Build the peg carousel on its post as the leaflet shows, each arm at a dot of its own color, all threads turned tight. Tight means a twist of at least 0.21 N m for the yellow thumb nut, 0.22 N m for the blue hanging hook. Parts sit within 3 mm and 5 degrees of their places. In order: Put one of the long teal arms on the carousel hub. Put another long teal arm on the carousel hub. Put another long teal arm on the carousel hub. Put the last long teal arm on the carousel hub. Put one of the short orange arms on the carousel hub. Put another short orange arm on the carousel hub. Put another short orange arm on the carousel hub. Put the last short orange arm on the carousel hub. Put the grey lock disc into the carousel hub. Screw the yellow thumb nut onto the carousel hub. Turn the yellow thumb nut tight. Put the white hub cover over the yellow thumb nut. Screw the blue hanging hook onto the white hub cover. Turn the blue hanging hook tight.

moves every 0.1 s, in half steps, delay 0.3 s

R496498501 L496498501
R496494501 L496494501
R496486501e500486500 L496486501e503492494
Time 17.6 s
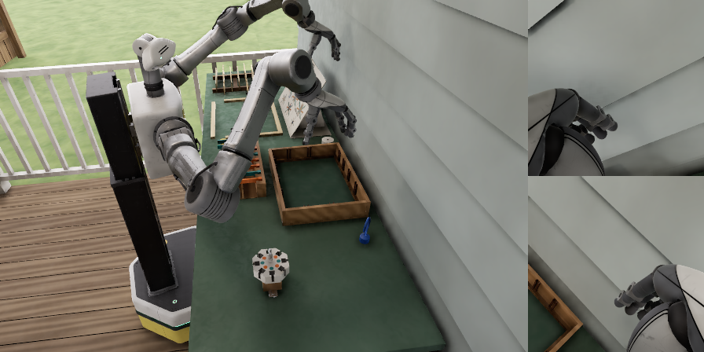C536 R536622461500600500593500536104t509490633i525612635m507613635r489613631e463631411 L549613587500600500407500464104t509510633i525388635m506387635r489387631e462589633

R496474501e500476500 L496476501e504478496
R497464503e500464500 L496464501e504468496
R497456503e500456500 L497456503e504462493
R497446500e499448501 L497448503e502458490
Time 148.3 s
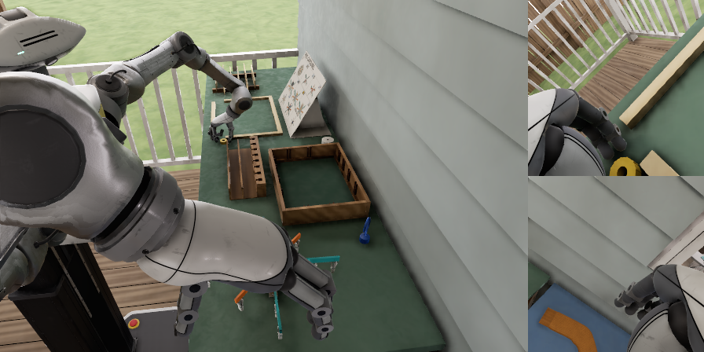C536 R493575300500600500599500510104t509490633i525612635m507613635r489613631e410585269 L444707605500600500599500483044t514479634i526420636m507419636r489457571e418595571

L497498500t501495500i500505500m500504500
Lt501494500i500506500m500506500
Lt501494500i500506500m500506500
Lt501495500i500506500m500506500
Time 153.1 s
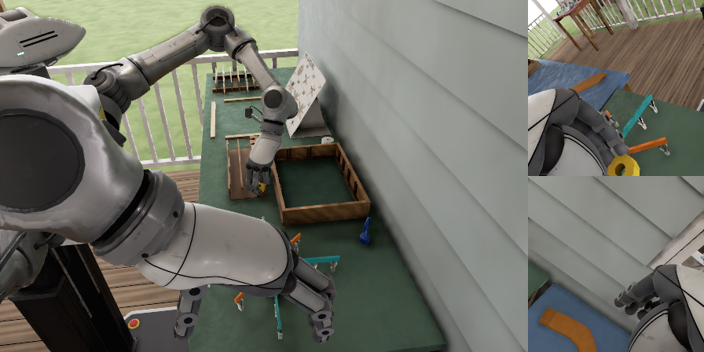C536 R493575299500600500599500510104t509490633i525612635m507613635r489613631e410585269 L492652442499600501533499594024t515470634i526430636m507431635r489453560e463569531

L521492417497482497500t500488497
L515496442499490499500t500488497
L507498466497494500500t500488497
L502498487t500488497
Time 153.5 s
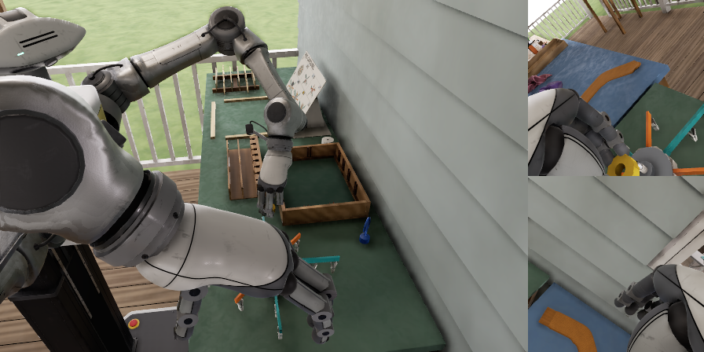C536 R493575299500600500599500510104t509490633i525612635m507613635r489613631e410585269 L498651421499600501519499598024t515470634i526430636m507431635r489453560e470567518

Lt499488497
Lt499488497
Lt499488497
Lt499488497
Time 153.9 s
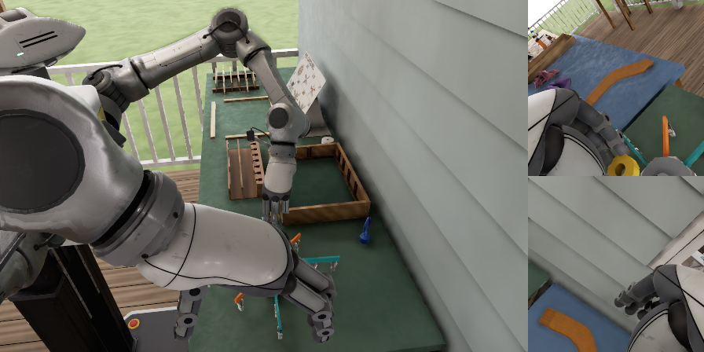C536 R493575299500600500599500510104t509490633i525612635m507613635r489613631e410585269 L499651415499600500515500599024t515470634i526430636m507431635r489453560e472567511

Lt499488497
Lt499488497
L496498504t499488497
Lt499488497
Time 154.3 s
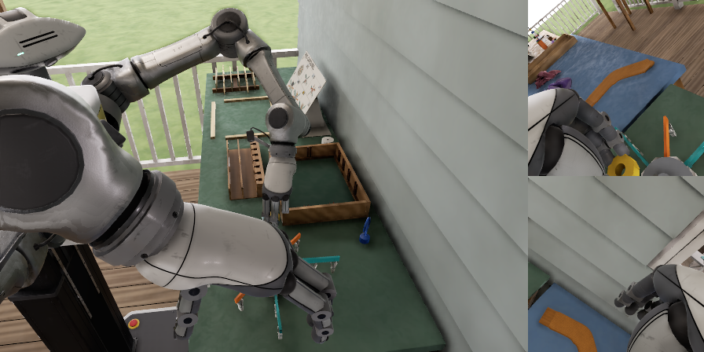C536 R493575299500600500599500510104t509490633i525612635m507613635r489613631e410585269 L500651415500600500515500599024t515470634i526430636m507431635r489453560e472567511

Lt499488497
Lt499488497
Lt499488497 B500501499
Lt499488497 B502507490
Lt499488497 B506519473
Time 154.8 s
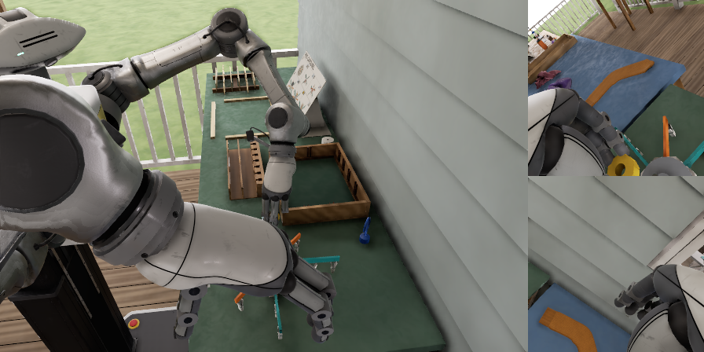C536 R493575299500600500599500510104t509490633i525612635m507613635r489613631e410585269 L499651415500600500515500599024t515470634i526430636m507431635r489453560e472567511

Lt499488497 B510532457
Lt499488497 B513541446
Lt499488497 B514544441
Lt499488497 B513542443
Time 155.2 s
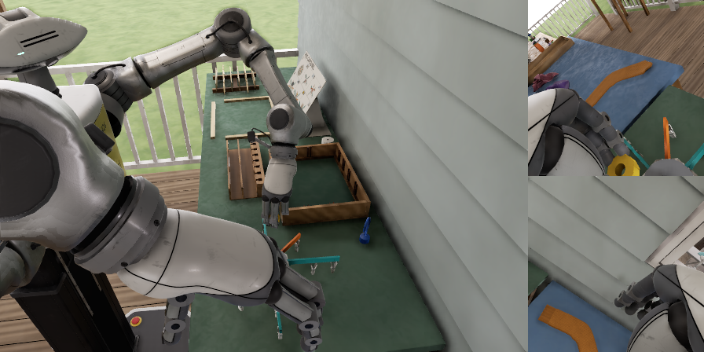C536 R489576297500600501600500506104t509490633i525612635m507613635r489613631e405584272 L500651413500600500519500598024t515470634i526430636m507431635r489453560e477567511

Lt499488497 B511535452
Lt499488497 B507525467
Lt499488497 B503511485
L496498498t499488497
